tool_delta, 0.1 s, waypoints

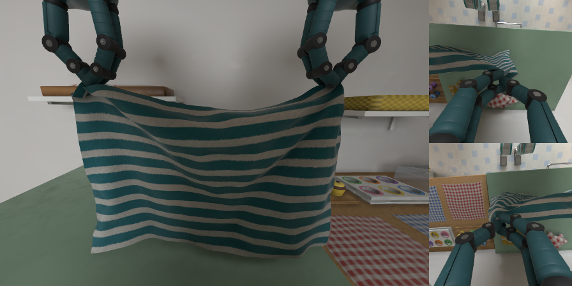R 166 -40 221, -1 100 0, -100 -1 -1, 0, tips 0 -6 144, 12 6 146, -12 -1 144. L -171 -39 220, -1 100 1, -100 -1 -1, 0, tips 0 6 144, 12 -2 146, -12 5 144. Base. Head 0 14. Camera 1095, 0 25 97, 100 0 0

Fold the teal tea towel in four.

R500501500500500500500t500519489i500484493m500490494 L500499500500500500501t500482490i500515492m500510494 B500500501 E500505
